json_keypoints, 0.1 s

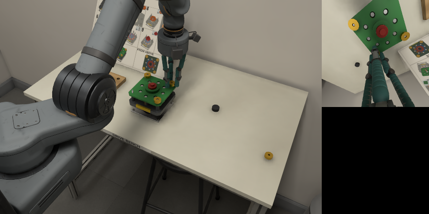R 604 -81 109, 0 0 -100, -17 99 0, 24. Base. Camera -147 -461 781, 63 36 -69, 49 -87 0
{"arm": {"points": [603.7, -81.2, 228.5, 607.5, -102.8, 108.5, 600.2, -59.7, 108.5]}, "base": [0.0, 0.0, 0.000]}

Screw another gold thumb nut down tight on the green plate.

{"arm": {"points": [604.1, -82.4, 229.8, 606.8, -101.4, 109.8, 601.9, -63.7, 109.7]}}
